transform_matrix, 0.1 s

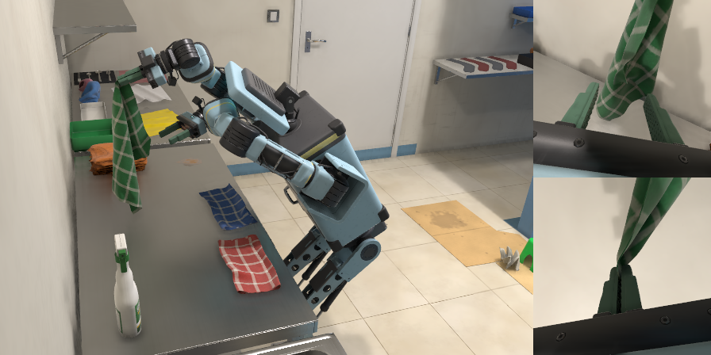R 666 -19 1390, 93 -8 -36, -17 78 -61, 2. L 537 -54 1175, 90 34 -26, 35 -94 0, 58. Base. Camera 737 1601 1887, -28 -84 -46, -95 30 3
right matrix: -0.328 -0.173 0.929 0.666 -0.626 0.776 -0.076 -0.019 -0.708 -0.606 -0.363 1.390; gripper: 0.002
left matrix: 0.240 0.352 0.905 0.537 0.092 -0.936 0.340 -0.054 0.967 0.001 -0.257 1.175; gripper: 0.058
base: 0.000 0.000 0.000

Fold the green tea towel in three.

right matrix: -0.327 -0.172 0.929 0.666 -0.626 0.776 -0.077 -0.019 -0.708 -0.607 -0.362 1.390; gripper: 0.000
left matrix: 0.240 0.353 0.905 0.545 0.092 -0.936 0.341 -0.051 0.967 0.001 -0.257 1.172; gripper: 0.050
